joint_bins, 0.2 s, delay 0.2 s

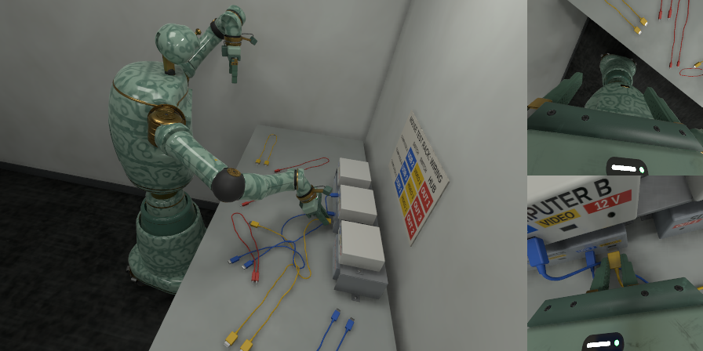R joints 90 59 -101 92 59 -62 94, 630 -411 36, 60 -22 -77, -38 -92 -3, 20. L joints 140 31 -81 110 -94 130 -140, 333 106 393, 0 0 -100, 0 -100 0, 110. Torso joints 274. Base. Camera 215 -1102 793, 18 78 -60, 98 -18 7

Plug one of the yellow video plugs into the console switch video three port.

128 126 128 124 129 130 125 0 128 128 128 128 128 128 128 255 128 128 128 128
